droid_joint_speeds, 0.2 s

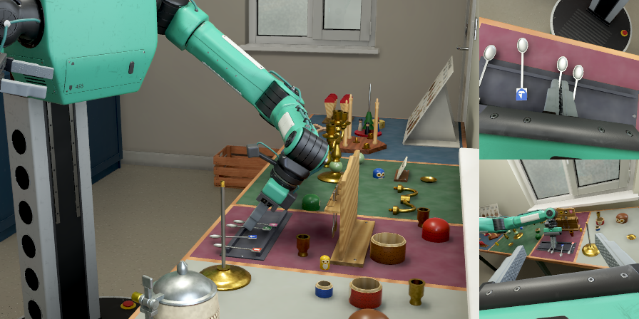R joints -5 24 50 142 -77 89 -19, 369 -326 364, 62 76 -23, 75 -65 -12, 110. L joints 50 20 -63 75 84 -98 76, 534 54 24, -50 -27 -83, -47 88 -1, 2. Torso joints 612. Camera 1446 -1033 566, -63 73 -27, 76 65 -1

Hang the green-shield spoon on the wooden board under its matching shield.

[0.00, 0.00, 0.00, 0.00, 0.00, 0.00, 0.00, 0.00, 0.00, 0.00, 0.00, 0.00, 0.00, 0.00, 0.00, 1.00, 0.000]
